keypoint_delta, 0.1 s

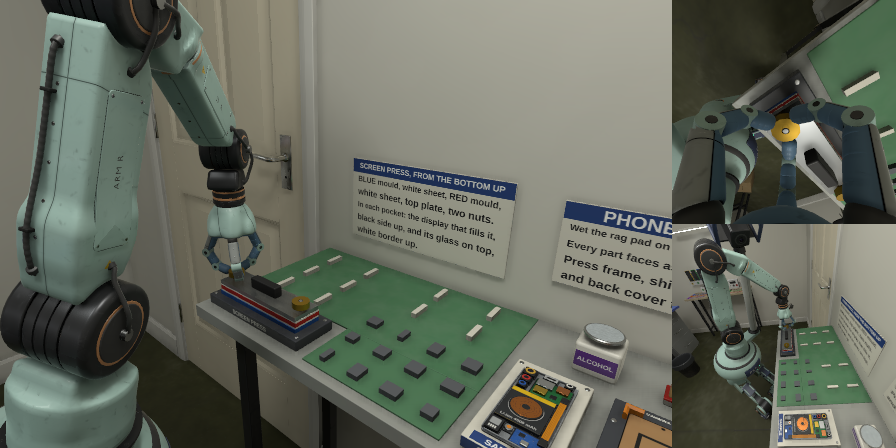R -200 380 779, 0 100 1, 96 0 -29, 26, tips 0 -19 132, 22 3 132, -16 16 132. Base. Camera 422, 0 33 94, 100 0 0

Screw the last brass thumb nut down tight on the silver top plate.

R500500498514500496485500504t500502499i495500498m503495498
